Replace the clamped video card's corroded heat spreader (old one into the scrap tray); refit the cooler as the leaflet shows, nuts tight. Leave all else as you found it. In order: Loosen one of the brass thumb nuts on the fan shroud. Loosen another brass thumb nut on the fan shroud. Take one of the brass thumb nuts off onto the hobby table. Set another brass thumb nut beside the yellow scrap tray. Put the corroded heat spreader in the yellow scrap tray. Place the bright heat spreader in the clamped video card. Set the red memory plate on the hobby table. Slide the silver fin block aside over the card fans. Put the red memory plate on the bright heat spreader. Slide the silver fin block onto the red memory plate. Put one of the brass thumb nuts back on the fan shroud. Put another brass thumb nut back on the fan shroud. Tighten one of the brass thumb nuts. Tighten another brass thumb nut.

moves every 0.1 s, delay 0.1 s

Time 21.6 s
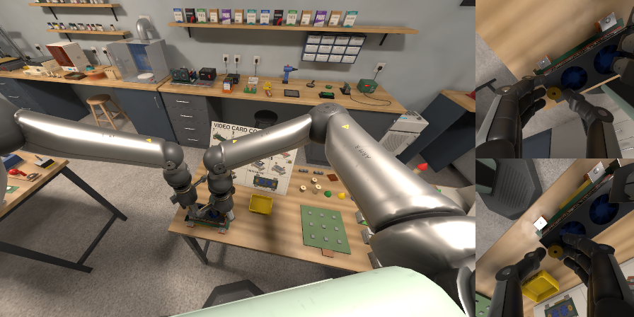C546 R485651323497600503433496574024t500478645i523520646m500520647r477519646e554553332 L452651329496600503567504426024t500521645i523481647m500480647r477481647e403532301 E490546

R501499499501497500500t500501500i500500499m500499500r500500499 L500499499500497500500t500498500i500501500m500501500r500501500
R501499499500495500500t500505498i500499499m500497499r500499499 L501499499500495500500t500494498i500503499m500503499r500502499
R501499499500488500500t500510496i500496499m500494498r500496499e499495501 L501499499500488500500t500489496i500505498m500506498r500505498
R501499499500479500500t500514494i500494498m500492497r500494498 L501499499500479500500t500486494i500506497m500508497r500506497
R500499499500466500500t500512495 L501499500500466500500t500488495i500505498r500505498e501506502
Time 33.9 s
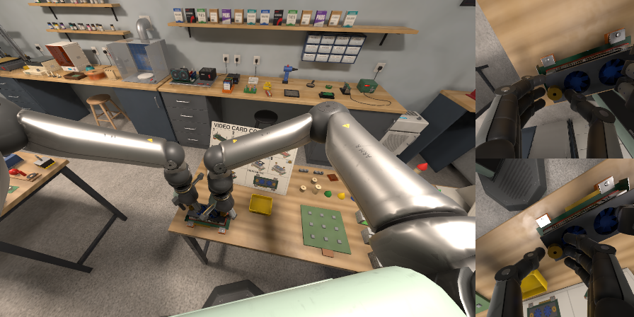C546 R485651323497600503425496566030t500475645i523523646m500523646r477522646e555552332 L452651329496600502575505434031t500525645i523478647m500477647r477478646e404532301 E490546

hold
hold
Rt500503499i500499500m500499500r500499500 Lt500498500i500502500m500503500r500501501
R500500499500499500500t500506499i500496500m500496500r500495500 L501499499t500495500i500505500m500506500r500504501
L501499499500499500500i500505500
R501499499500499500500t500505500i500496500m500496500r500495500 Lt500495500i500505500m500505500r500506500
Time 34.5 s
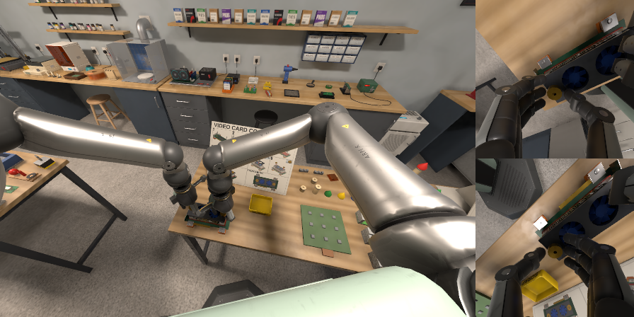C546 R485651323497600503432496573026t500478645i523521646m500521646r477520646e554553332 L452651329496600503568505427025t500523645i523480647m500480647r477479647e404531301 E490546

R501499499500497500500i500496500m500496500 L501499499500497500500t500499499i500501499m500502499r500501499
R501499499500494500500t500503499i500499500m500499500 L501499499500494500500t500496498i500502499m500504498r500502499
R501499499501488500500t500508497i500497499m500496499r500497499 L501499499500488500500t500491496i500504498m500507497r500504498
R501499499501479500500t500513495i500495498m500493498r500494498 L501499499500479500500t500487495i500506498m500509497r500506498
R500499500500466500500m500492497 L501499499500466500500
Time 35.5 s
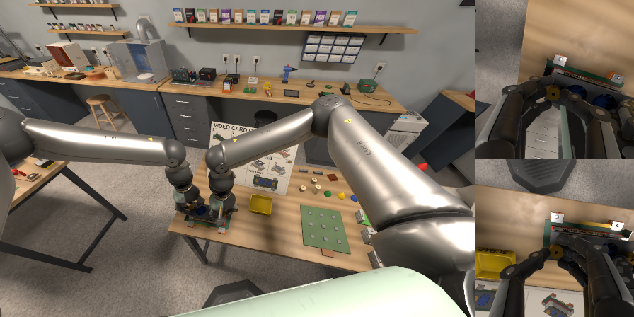C546 R486651323496600500401496488019t500484644i523511644m500520647r477510644e554548332 L452651329495600499599505512018t500517643i523490644m500481647r477489644e401538301 E490546

R499499500500445500500m500490497r500500501 L499499499500445500500t500490497
R499499499500446501500t500508497i500501500e490485498 L499499499500446500500e496511498
R499499499500445500500t500507498r500501501 L500499499500446501500
R499499499500445500500t500506498i500502501m500492498r500501501 L500499499500445501500t500491497m500512497r500500501
R499499498500446500500t500505498m500493498r500502500 L500499498500445500500t500492497i500499500m500510497
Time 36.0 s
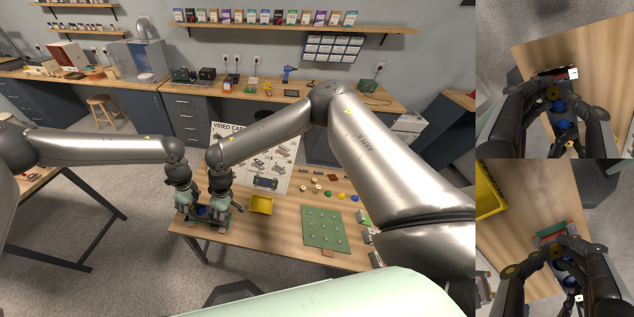C546 R485651324498600497459496409019t500484644i523512644m500520647r477510645e549539331 L452651329497600496542505591018t500517644i523490644m500481647r477490644e398545300 E490546

R500499498500445500500t500505498i500502501r500502500e485484495 L500499498500445500500t500494498i500499501r500499501e492511497
R500499498500445500500 L500499498500446500500i500498501m500509498
R500499498500445500500 L500499498500445500500t500496499i500498501r500498501
R500499498500445500500m500492498e484485493 L500499498500445500500t500497499m500508498e495508496
R501499499500445500500t500507498r500499500 L501499498500445501500i500498501r500498501e498499499
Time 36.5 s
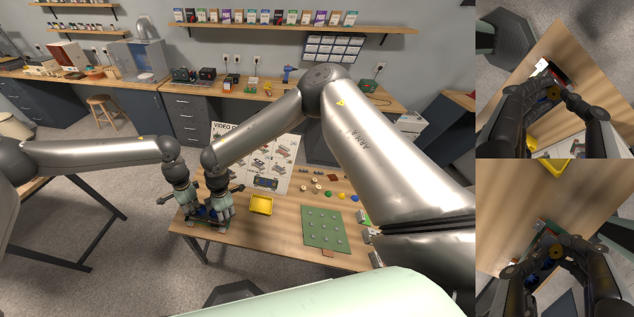C546 R485651323502600497565497424020t500483644i523514645m500520647r477512645e540529328 L452651329501600496435504576019t500518644i523489645m500481648r477489645e393551297 E490546

R501499499500446500500i500499500 L501499499500445501500t500498500i500498501m500507498r500498501
R501499499500446500500e492494497 L501499499500446500500m500506498r500498500e496506497
R502499499500446500500m500491498 L501500499500446500500t500498499i500498500
R502499499500445501500m500492498e498499499 L501500499500445500500t500498499r500498500e499499499
R502499499500445501500t500506498i500501500m500493498r500501500e501501500 L501499499500445500500t500499499m500505498
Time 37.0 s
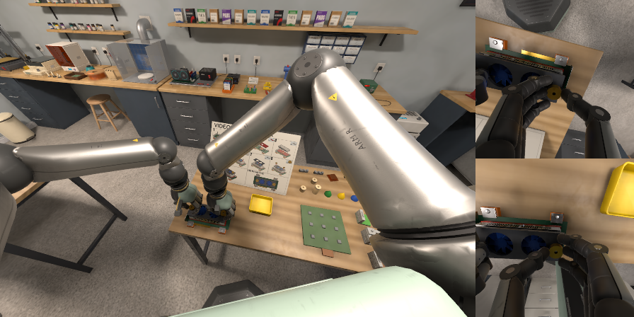C546 R485651323503600500600497507019t500483645i523513645m500520647r477512645e535525325 L452651329503600499400503494020t500519645i523487646m500481647r477486646e391554296 E490546

R502499499500448500500t500504498m500494498e503503502 L502499499500448501500t500497499m500506498
R502499500500467500500t500504499i500502500r500502501 L501499499500467501500t500494498i500502500m500508498r500502500
Rt500504499 Lt500491497i500503499m500509497r500503499
Rt500506498m500494498 Lt500490497i500504499r500504499
R501500500501500500500t500507498i500499500r500499500 Lt500491497i500502499
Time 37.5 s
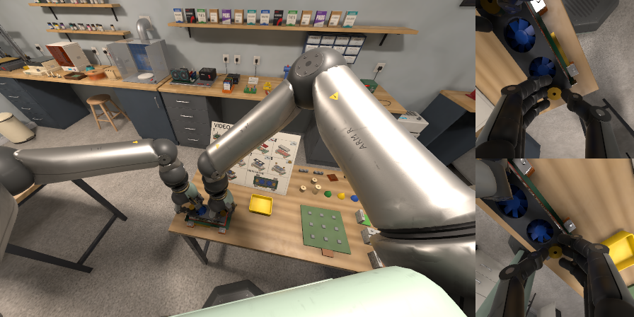C546 R485651323502600502572497569020t500481645i523514645m500519647r477513646e536525326 L452651329501600501427502432019t500518644i523488645m500482647r477487646e391554296 E490546

Ri500499500 Lt500493498r500501500
Lt500495498i500499500m500508498r500499500
Rt500506498 Lt500496499
Ri500501500 L501499500500499500500t500497499i500498501m500507498r500498501
R501499500500503500500t500503499m500497499 L501499500500502500500t500498499i500499500m500504499r500499500
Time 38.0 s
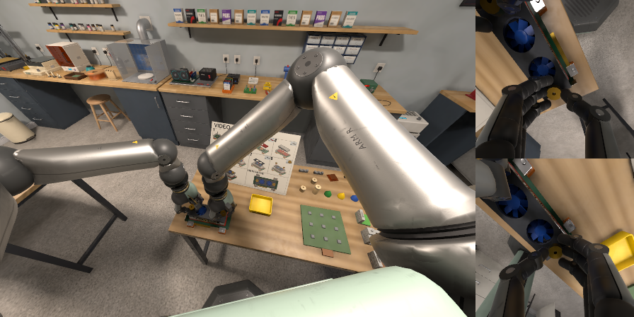C546 R485651323502600503572497570019t500482645i523514645m500519647r477512646e536525326 L452651329502600501427502431019t500518645i523488645m500481647r477488645e391554296 E490546

R501499500500508500500t500501500i500500501m500500501 L501500499500507500500t500499500i500501500m500500499r500501500
R501500500500517500500t500499500i500501500m500501500r500501500 L501500499500516500500t500500499i500501500m500499500r500501500
R501500500500527500500 L501499500500527500500i500500499m500499500r500500499e503493503
R501500500500539500500t500499499m500501499r500502500 L501499500500539500500t500501500i500499500m500499500r500499500
R501499500500550500500t500499500i500502500m500502500r500502500 L501499500501550500500t500501500i500498500m500498500r500498500
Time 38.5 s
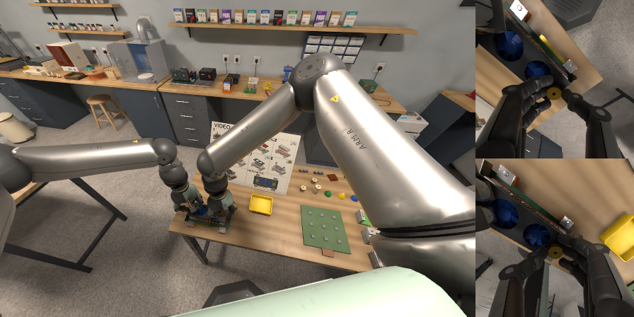C546 R485651323503600501590497543022t500480645i523515646m500520647r477513646e537527327 L452651329502600500409502458022t500520644i523488645m500480647r477488645e391552296 E490546

R501499500500555500500t500495500i500505500m500505500r500506500 L501499500500555500500t500505500i500494500m500495499r500494500
R501499499501556500500t500494500i500506501m500505500r500508501 L502499499500557500500t500506500i500491501r500491501e507488505
R502500499501557500500t500496500i500506501m500503500r500508501 L501499499500557500500t500504500i500492501m500498499r500492501
R501500499500557500500m500500499e512516505 L501499499500557500500i500494501r500494501
R501499500500557500500m500498500 L501499499500558500500m500501500
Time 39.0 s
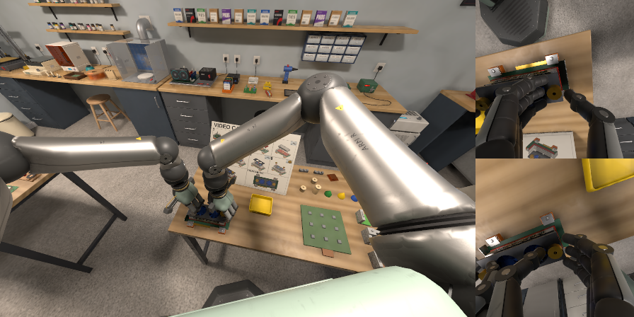C546 R485651323502600498583497444032t500475645i523521646m500525647r477521646e544536330 L452651329501600497418503557031t500525645i523480646m500476646r477480646e394547298 E490546

R501499499500558500500 L501499500500558500500i500498501e511487506
R502500499500557500500i500501500 L501499500500557500500
R501500499500558500500 L501499499500558500500
R501499498500558500500e511515502 L502499498500558500500e513487505
R501499498500557500500 L501499499500557500500
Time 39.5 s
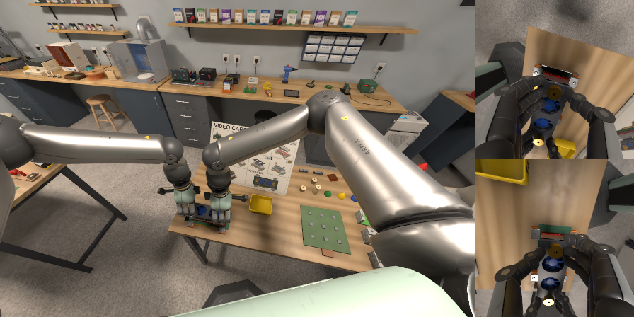C546 R485651323498600496477496403030t500475645i523523646m500523647r477523647e552547332 L452651329497600496523505597030t500525645i523477647m500477646r477478646e400538301 E490546

R501499498500557500500 L501499499500557500500
R501499499500557500500e507513501 L501499498500556500500e511486503
R501500499500557500500 L501499498500557500500e507491502
R501500498500556500500e500501500 L501499498500557499500e501498500
R500499498500558500500 L500500498500558499500e497502499
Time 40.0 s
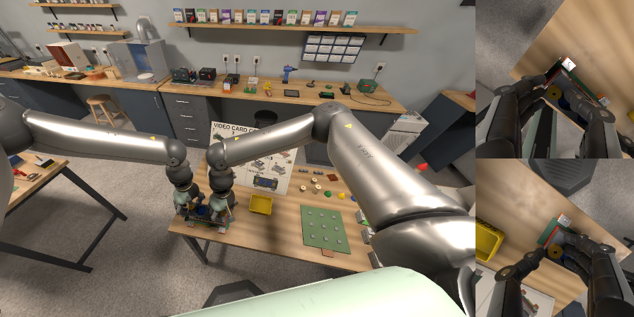C546 R485651323495600499407495464030t500475645i523523646m500523647r477523647e556552332 L452651329495600498593506536030t500525645i523477647m500477646r477478646e404533302 E490546

R499498498500557500500e498501500 L499499499501557500500e498501499
R500500498500556500500e496498500 L500499499500556500500
R501500498500557500500 L500499499500557500500
R501499499500545500500 L501499499500544500500
R500499499500522500500 L501499498500521500500
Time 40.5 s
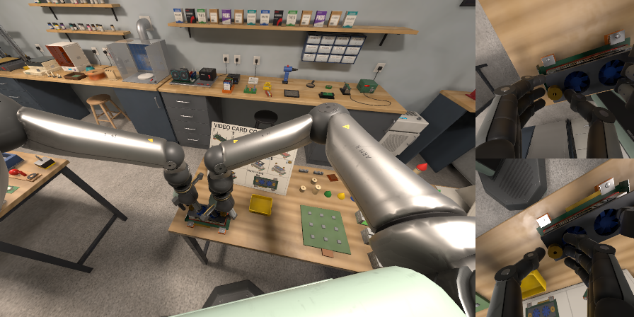C546 R485651323497600503427496568030t500475645i523523646m500523647r477523647e555554332 L452651329496600502573504432030t500525645i523477647m500477646r477478646e405530301 E490546

R500499499e498499500
Re499495500 L500500499
L500500499500500500500
hold
L501499499
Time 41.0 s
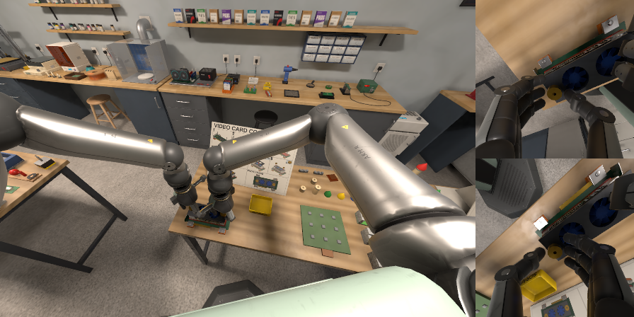C546 R485651323497600503430496571030t500475645i523523646m500523647r477523647e554553332 L452652329496600502570504428030t500525645i523477647m500477646r477478646e405530301 E490546

Rt500504500i500497500m500496500r500496500 Lt500497500i500504500m500503500r500502500
Rt500505500i500495500m500495500r500495500 Lt500496500i500505500m500504500r500504500
R501499499500499500500t500505500m500494500r500495500 Lt500496500i500505500m500504500
Rt500505500i500495500r500496500 L501499499501499500500t500496500i500504500m500504500r500504500
R501499499500498500500t500504498i500499499m500497499r500498499 L501499499500498500500t500498500i500501500m500501500r500501500
R501500499500497500500t500510496i500497498m500494497r500496498 L501499499500496500500t500496499i500503499m500502499r500501500
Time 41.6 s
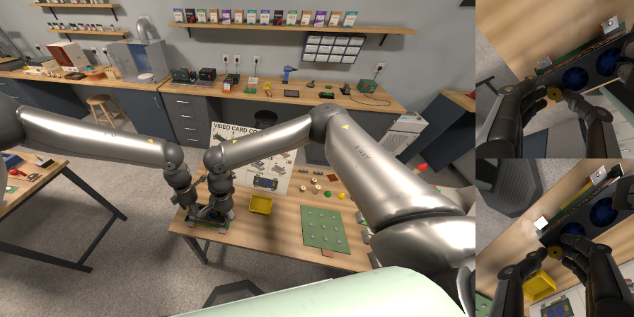C546 R485651323497600503429496570021t500480645i523517646m500519647r477517647e555553332 L452652329496600503570505429022t500520645i523483647m500480647r477482646e405530301 E490546

R500500499500491500500t500511495i500496498m500493497r500495498 L501499499500491500500t500489496i500506498m500506498r500505499
R500499499501484500500i500497499 L501499499500484500500t500481492i500510496m500510496r500509497
R500498500501473500500t500511496i500497499m500491497r500497499 L500499500500473500500m500511496
R500499500500460500500t500512495i500497499m500490497r500497499 L500499500500460500500t500484493i500507498m500514496r500507498
R500499500500451500500t500514495i500496499m500488497r500496499 L499499501500451500500t500486494r500503499
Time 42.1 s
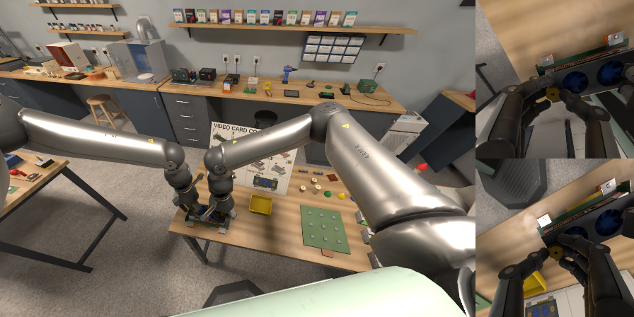C546 R485651323496600502410496543019t500483644i523514644m500520647r477512645e554551332 L452652329496600501590504456018t500515643i523492643m500479646r477490644e403533301 E490546

R500498500500447500500t500515494i500496499m500487496r500496499e499486500 L499499501500447501500t500488495i500501500r500501500
R499498500500446500500m500486496 L499499500500446501500t500490496i500499501m500513497r500499501
R499499500500446500500t500513495i500498500 L499499499500446500500t500492497i500497501m500511497r500498501e495510499
R498499500500445500500t500511496m500486496 L499499499500445500500t500494498i500497502m500510498r500498501
R498498499500447500500t500509497i500501501m500488497r500501501e490485498 L499499498500447500500t500495499i500497502m500509498r500497501
